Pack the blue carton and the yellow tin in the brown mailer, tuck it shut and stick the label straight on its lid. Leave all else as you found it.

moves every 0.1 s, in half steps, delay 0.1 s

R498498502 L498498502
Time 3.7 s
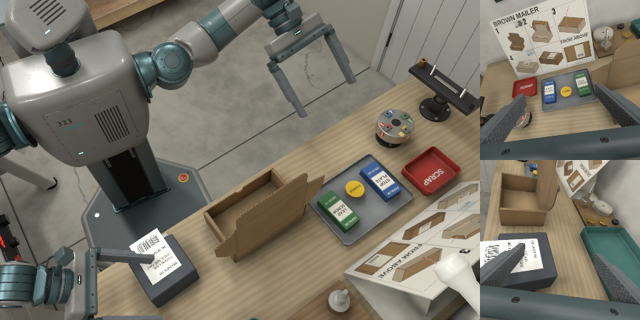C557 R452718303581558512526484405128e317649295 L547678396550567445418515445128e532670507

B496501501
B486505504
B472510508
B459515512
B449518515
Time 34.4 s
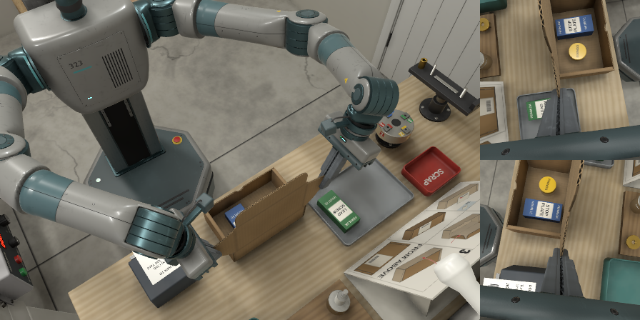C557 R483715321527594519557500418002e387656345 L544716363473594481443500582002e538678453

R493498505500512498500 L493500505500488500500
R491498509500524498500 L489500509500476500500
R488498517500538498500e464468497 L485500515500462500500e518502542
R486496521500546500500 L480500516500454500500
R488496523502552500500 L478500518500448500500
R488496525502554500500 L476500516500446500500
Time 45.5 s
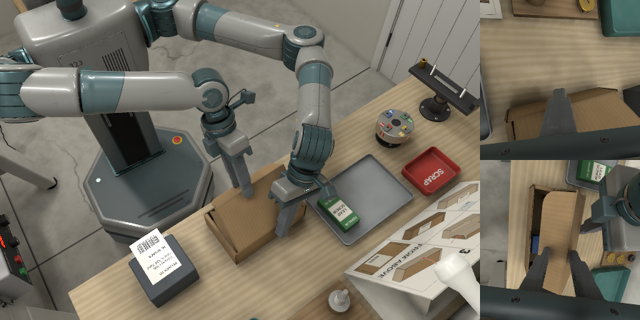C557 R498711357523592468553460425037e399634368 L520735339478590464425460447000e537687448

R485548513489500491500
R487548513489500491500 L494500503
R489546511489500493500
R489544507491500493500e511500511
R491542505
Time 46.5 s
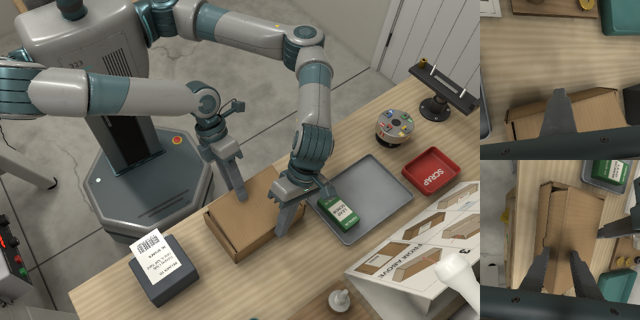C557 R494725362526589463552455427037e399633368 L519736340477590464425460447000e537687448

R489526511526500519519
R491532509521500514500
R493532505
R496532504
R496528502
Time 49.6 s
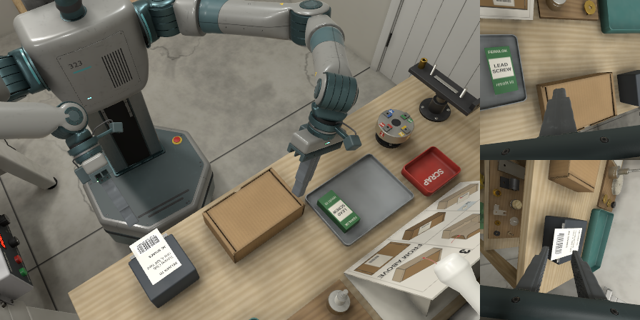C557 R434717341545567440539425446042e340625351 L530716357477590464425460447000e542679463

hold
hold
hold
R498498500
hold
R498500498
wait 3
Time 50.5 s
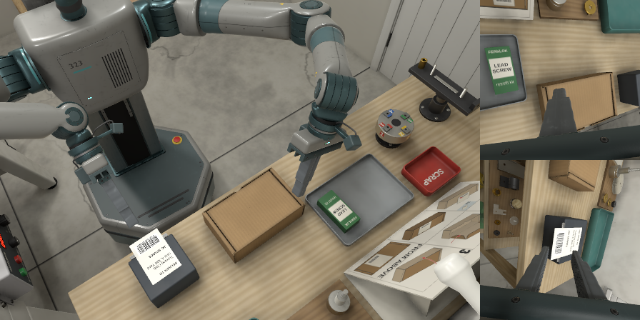C557 R434718340544567440539425446042e340626351 L530716357477590464425460447000e542679463

R498498502
hold
R504506496
R514522483e518530478
R525536472e522556458
R529544465e523568450
R527544464
R525540466
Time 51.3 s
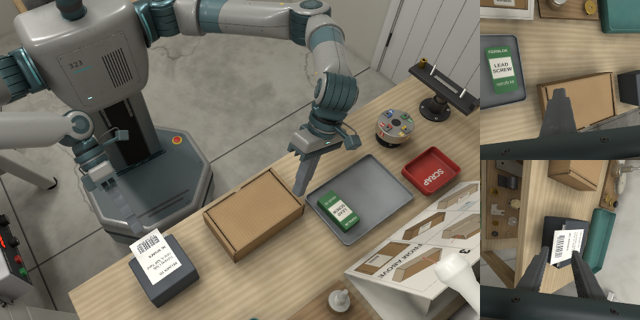C557 R437722337544567440539426446042e342631346 L530716357477590464425460447000e542679463

R519524474
R514502481
R507486491500498500490
R502478496
R500476496500500500483
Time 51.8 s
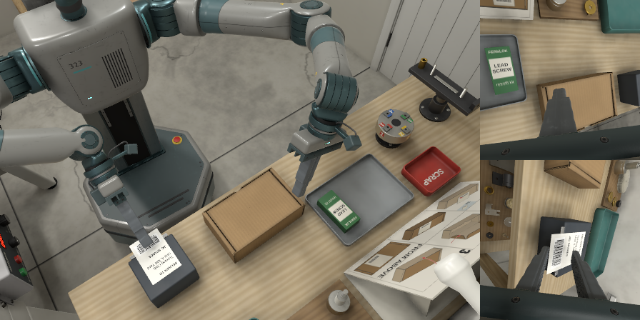C557 R441727332544567440539426446042e344637342 L530716357477590464425460447000e542679463

R505480492
R505488492500500500490
R500494500
R493498505
hold
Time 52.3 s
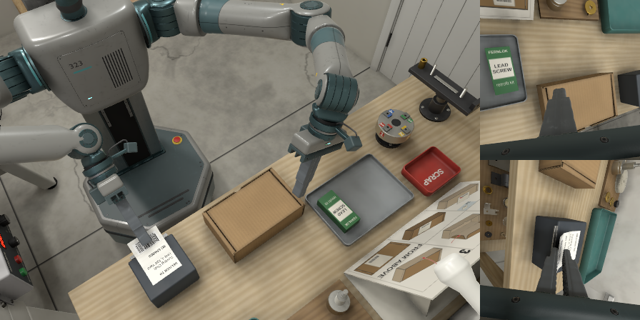C557 R442723331544567440540426446009e343635343 L530716357477590464426460447000e542679463

hold
R498500502
R498500502500500500490
hold
hold
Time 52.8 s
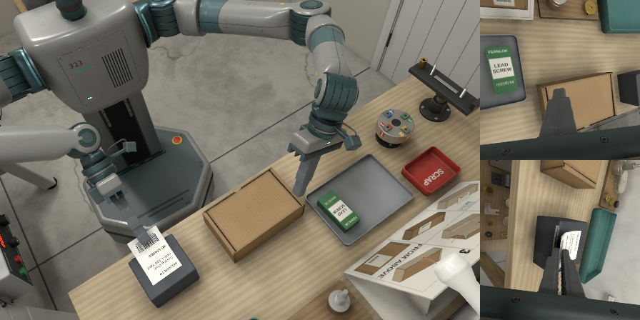C557 R441724331544567440540426446000e343636343 L530716357477590464425460447000e542679463

hold
hold
hold
R496478504e495486510
R493456509e486472519
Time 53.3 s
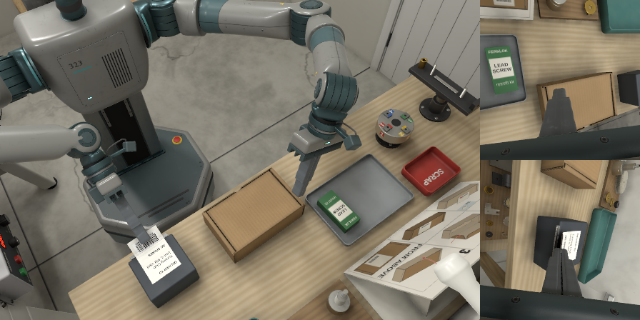C557 R441724332544567440540426446000e343636343 L530716357477590464425460447000e542679463

R484430519e473454532
R485416531e470446539
R514418540e506446543
R552432547498500498500e552452543
R592450549e597462539
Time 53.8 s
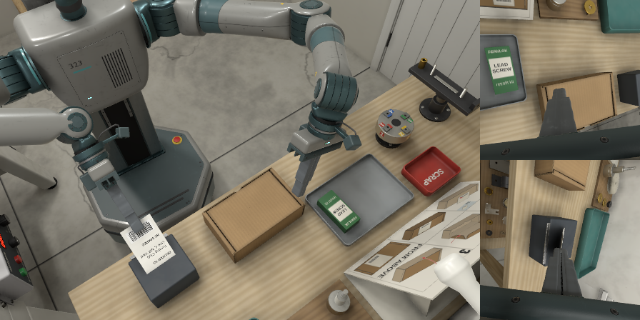C557 R440712335544567440540426446000e339627349 L530716357477590464425460447000e542679463

R616464549496500498500e621474537
R628472546496500498500e631486538
R630478544496500498500e633496539
R630482544496500496500e631502540
R631488542496500496500e629510542
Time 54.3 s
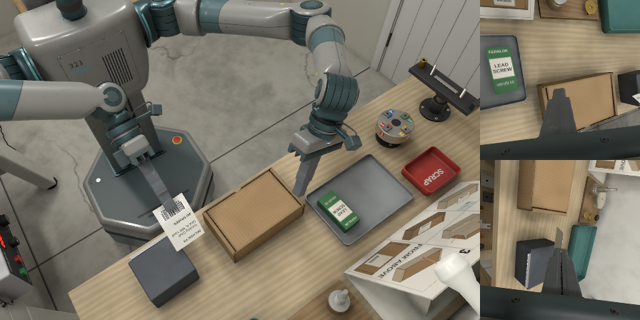C557 R461705344545566439539424448000e360621357 L530716357477590464425460447000e542679463

R631496542496500496500
R631504542496500496500
R631510542496500496500
R623516542496500496500e618540545
R603516534e599538541
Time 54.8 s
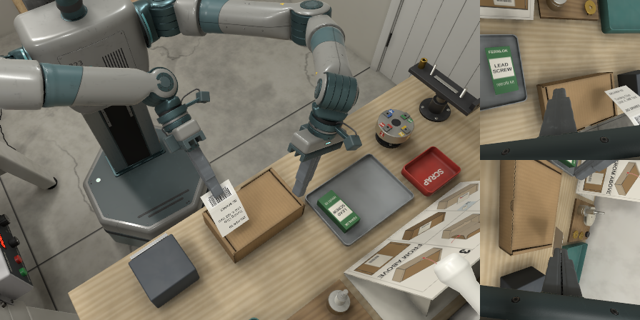C557 R487704352545563437538423449000e385624365 L530716357477590464425460447000e542679463

R580514528e577532533
R549508517
R523504510498498498500
hold
hold
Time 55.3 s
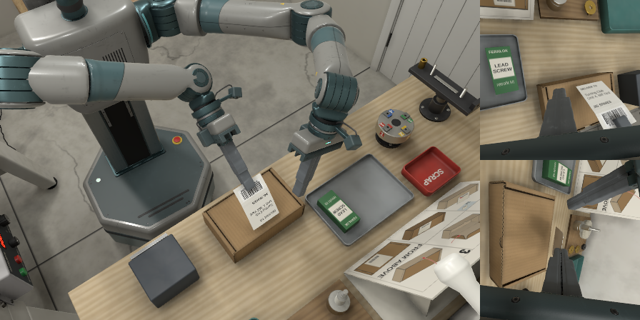C557 R502707356545562436537422450000e399629372 L530716357477590464425460447000e542679463

hold
hold
R496520500 L479502488
R494542501500500498500 L460508476
R487558509 L439514462
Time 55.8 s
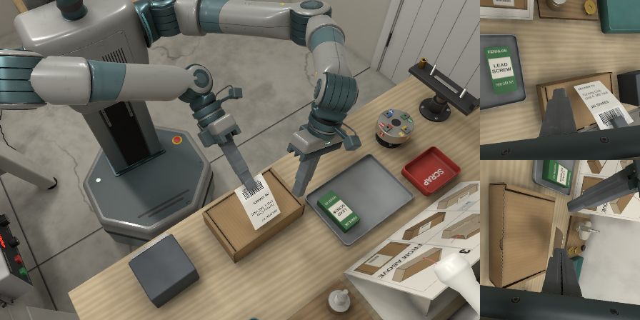C557 R503709357546562436537421450000e399630372 L529716357477590464426460447000e542679463

R480562518 L432516455500498500500
R478560524 L428516455
R477560526 L426516455
R482558520e524526500 L432514457
R486554517 L437514460
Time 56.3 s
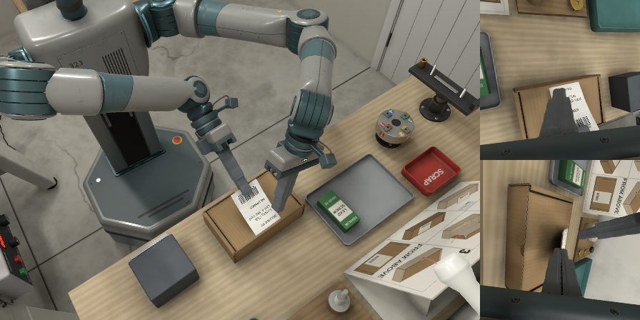C557 R500719359547561436536421450000e403634370 L518720349477590464426460446000e539680455

R491538509 L456508474
L473504485
R496506504
hold
hold
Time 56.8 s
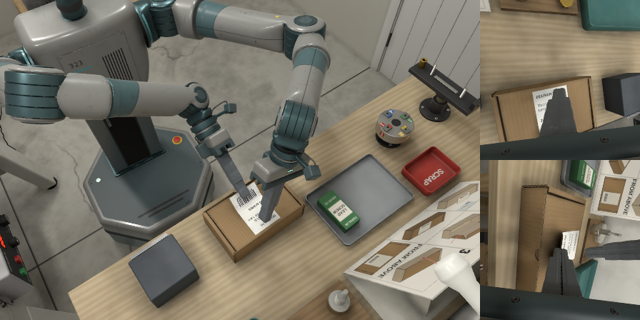C557 R499727361547561436536421450000e405637370 L510722344477590464426460446000e537680450

hold
L496514500
L496532498498498500500
L498542498
L498540500
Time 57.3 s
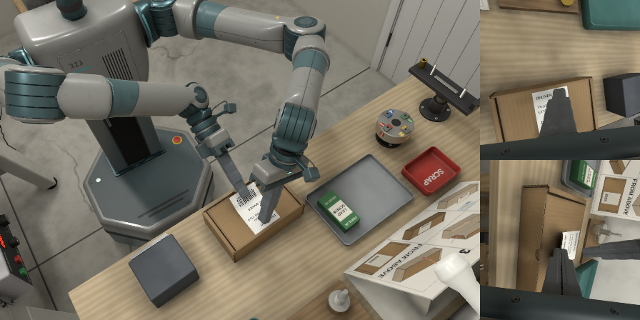C557 R499727362547561436536421450000e406637370 L509724344477590464426459446000e537681450

L498530500
L498524502
hold
R496498500500500500513
hold
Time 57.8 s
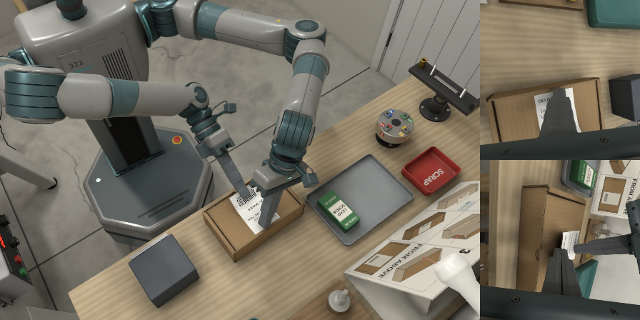C557 R499727362547561436536421450000e405637370 L510730343477590463427459446000e538685451

L498504502502500500500
R498498500
R498496502
R491484507
R484470517
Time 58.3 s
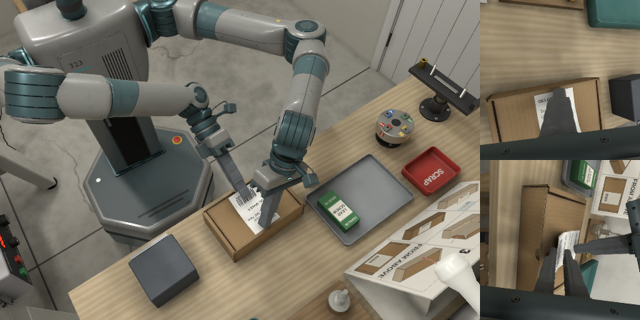C557 R499727362547562437536421450013e405638370 L510730343477590463427459446000e538685451

R474456524
R462444523502504498540 L498502500
R444434495511510495540 L498488502
R429426461519518492540e411456462 L493474507
R416418432525524488528e387460445 L475472530
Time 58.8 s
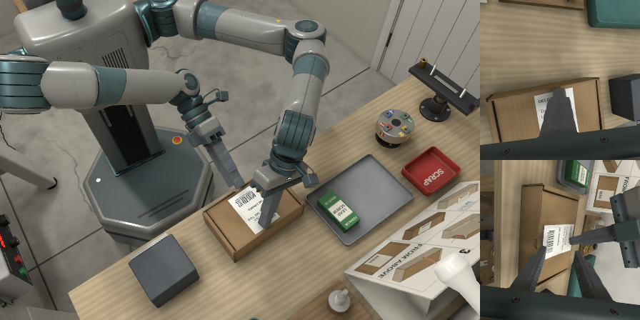C557 R493718364546562437534422447061e401632371 L510729344477590463427459446000e538685451

R409416419529528487540e375466442 L457478550e515486538
R409418419531532487540 L459502552
R411422421533534487527 L472520538
R415430424535534487500 L486528517
R419438426536534485500 L493524505
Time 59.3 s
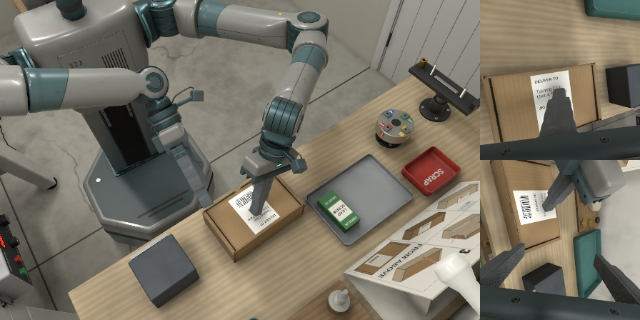C557 R477704351540570441517431430128e377625361 L505728350477590463427459446000e540683456

R428448437531530487500 L496514502
R440456450525526488500e428504473
R461470468517518494500e455502486 L496506502
Re478500494 L496504502
L496490502
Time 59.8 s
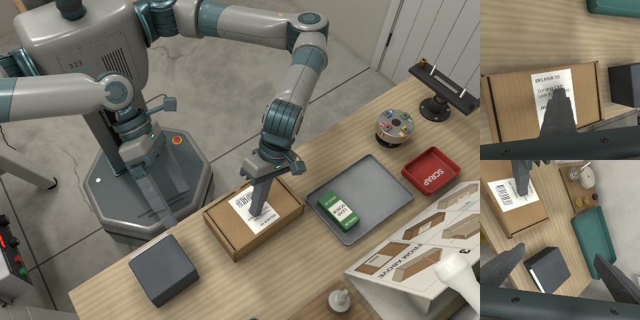C557 R464694338536578449496447416128e359625354 L504730351477590463427459446000e540684457

L491474507
L475472530
L459478552
L459500552
L472520538
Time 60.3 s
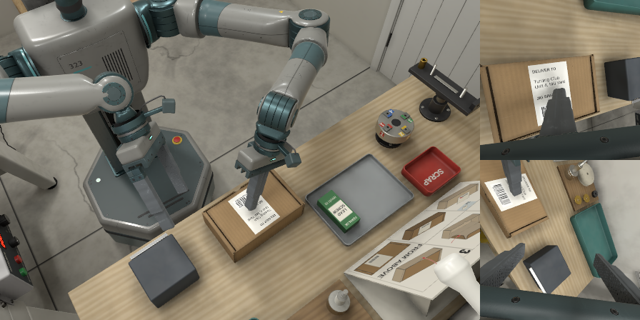C557 R464693338535579449495447415128e358625354 L501727355477590463427459446000e541682459

L486528517
L493526505
hold
hold
hold
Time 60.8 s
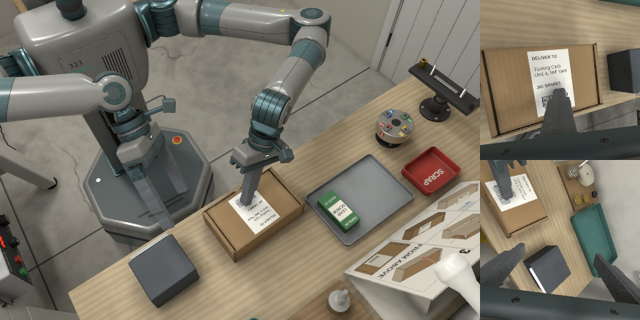C557 R464693338535579449495447415128e358625354 L499730359477590463427459446000e542684462

hold
L496486502
L498462504500502498540
L503432512499504492540
L512406521498508482540e493442505
L521404536499510472540e493432511
L526408545497514464540
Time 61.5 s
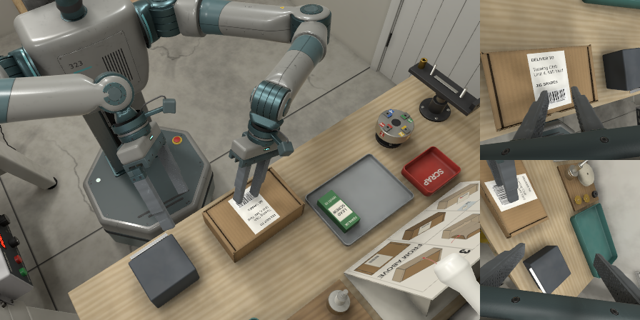C557 R464693338535579449495447415128e358625354 L499723360479591463424461447042e542680463

L532418549498516460540
L534420549498516458540
L533420551498516458517
L534420549498516458500
L528428545498514462500
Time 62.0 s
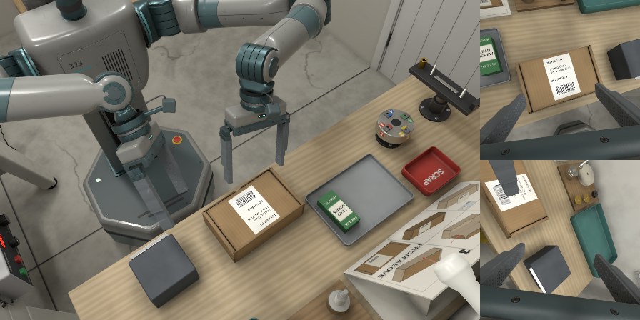C557 R464693338535579449495447415128e358625354 L506707369499593462412481456128e541668468

L523440538499512468500
L514460525500508478500
L507478515
hold
hold
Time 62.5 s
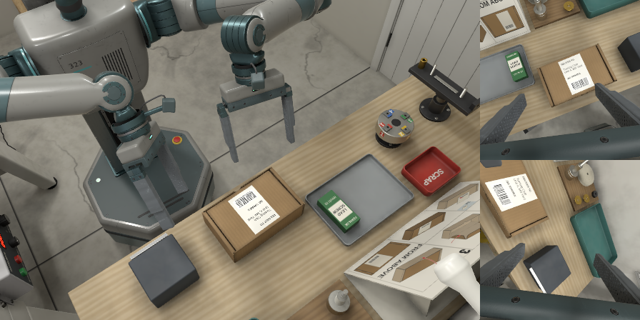C557 R464693338535579449495447415128e358625354 L510696375515591461407499463128e540661472

hold
hold
hold
hold
hold
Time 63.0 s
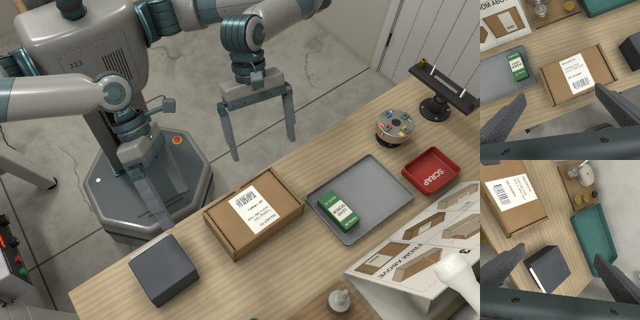C557 R464693338535579449495447415128e358625354 L510696376515591461407500463128e540661472

hold
hold
hold
hold
hold
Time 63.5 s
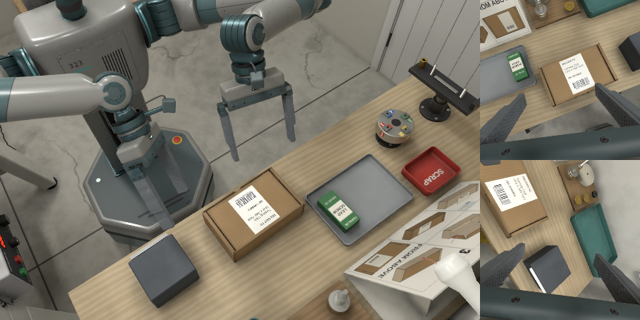C557 R464693338535579449495447415128e358625354 L510696375515591461407500463128e540661472

done
